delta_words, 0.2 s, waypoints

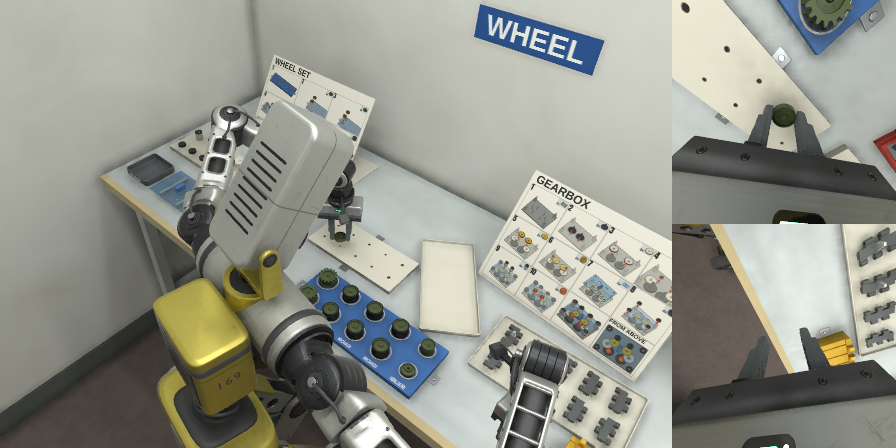R 320 924 454, 0 100 0, 78 0 63, 44. L 15 987 1017, 1 100 0, -99 1 13, 31. Base. Camera 1045, 0 68 73, 100 0 0

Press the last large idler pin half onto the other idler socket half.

R right 0 tipaway 0 L right 12 up 29 near 30 tipaway 0 close 30 B500500500
